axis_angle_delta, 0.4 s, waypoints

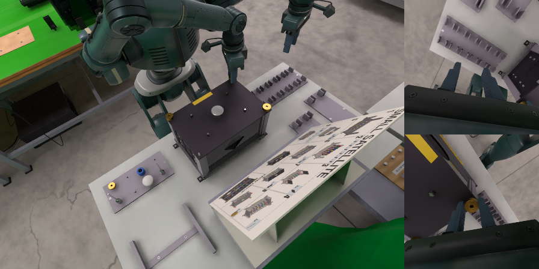R 271 128 195, -1 0 -100, -91 42 1, 26. L 320 352 238, 0 0 -100, 30 -96 0, 42. Base. Camera 731 -255 763, -49 23 -84, 57 81 -11

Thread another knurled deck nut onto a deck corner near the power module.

right position: 0.0 0.1 0.2; rotation: 0.00 0.00 -1.00 52.0; gripper: 0.0
left position: 0.0 0.0 0.0
